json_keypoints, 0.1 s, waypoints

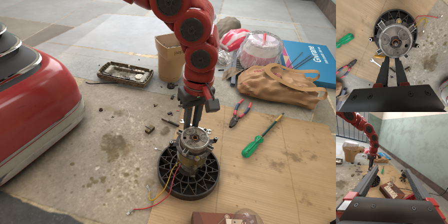R 678 -183 389, 32 94 -7, 93 -30 21, 80. L 645 235 144, 0 0 -100, -62 -78 0, 15. Camera 772 -127 572, -35 62 -70, 86 51 2
{"right": {"points": [638.7, -296.5, 397.1, 631.1, -168.1, 378.1, 724.0, -198.4, 399.5]}, "left": {"points": [644.8, 235.3, 264.4, 633.8, 221.1, 144.5, 655.6, 248.4, 144.3]}}

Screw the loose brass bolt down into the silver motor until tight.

{"right": {"points": [638.4, -297.5, 397.1, 630.9, -169.2, 378.0, 723.7, -199.5, 399.5]}, "left": {"points": [643.6, 234.3, 264.7, 634.8, 219.0, 144.8, 652.6, 249.1, 144.7]}}
